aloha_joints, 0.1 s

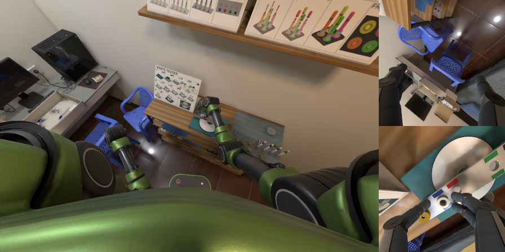R joints -14 23 62 19 -51 148, 632 -54 121, -3 -2 -100, -78 -63 4, 39, tips 0 -30 145, 12 26 146, -12 26 146. L joints 35 -18 124 -26 -106 -32, 327 462 224, 42 39 -82, -90 5 -44, 126, tips 0 75 145, 12 -74 147, -12 -74 147. Torso joints 825. Base. Camera 95 6 989, 44 4 -90, 8 -100 0
[0.611, -0.307, 2.165, -0.446, -1.849, -0.560, 1.00, 0.000, 0.075, 0.145, 0.012, -0.074, 0.147, -0.012, -0.074, 0.147, -0.248, 0.401, 1.078, 0.333, -0.894, 2.583, 0.31, 0.000, -0.030, 0.145, 0.012, 0.026, 0.146, -0.012, 0.026, 0.146, 0.825, 0.000, 0.000, 0.000]

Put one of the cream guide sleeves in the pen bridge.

[0.612, -0.308, 2.166, -0.446, -1.849, -0.560, 1.00, 0.000, 0.075, 0.145, 0.012, -0.074, 0.147, -0.012, -0.074, 0.147, -0.245, 0.377, 1.175, 0.312, -0.963, 2.618, 0.31, 0.000, -0.029, 0.146, 0.012, 0.026, 0.146, -0.012, 0.026, 0.146, 0.825, 0.000, 0.000, 0.000]
